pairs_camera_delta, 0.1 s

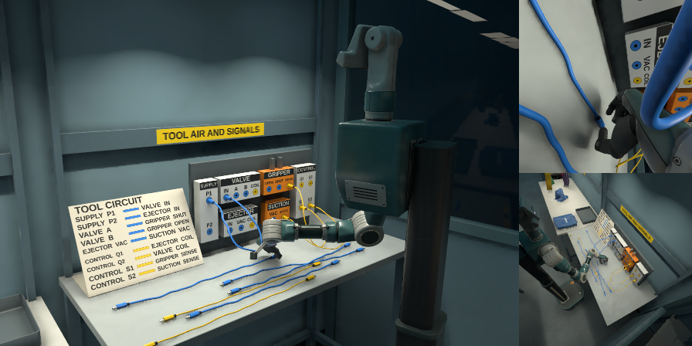R 55 316 1623, 44 67 59, -63 -24 74, 15, tips 17 26 107, 17 68 108, 6 44 74, -10 40 66, -22 39 59. Base. Camera 661, 1 -98 -21

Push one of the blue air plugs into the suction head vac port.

position x=+1 y=+10 z=+2 rotation rx=+0.3 ry=+0.1 rz=-0.3 grip=+1 thumb thumb_x=+0 thumb_y=+0 thumb_z=+0 index index_x=+0 index_y=+0 index_z=+0 middle middle_x=+0 middle_y=+0 middle_z=-1 ring ring_x=+0 ring_y=+1 ring_z=+0 little little_x=+0 little_y=+0 little_z=-1 | base forward=+0 left=+0 turn_left=+0.0
